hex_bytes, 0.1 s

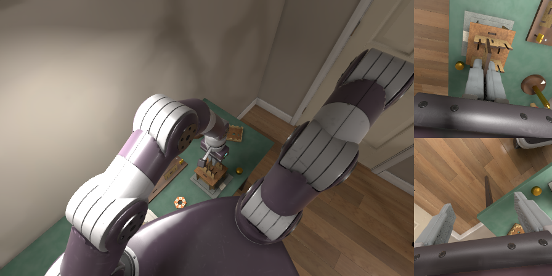R 378 698 368, 0 100 0, -94 0 -34, 94. L 25 711 349, -1 100 0, -76 -1 66, 7. Base. Camera 1748, 0 84 54, 100 0 0

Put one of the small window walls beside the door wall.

8008008008008008000007EC7EC861800800800FEB800800800
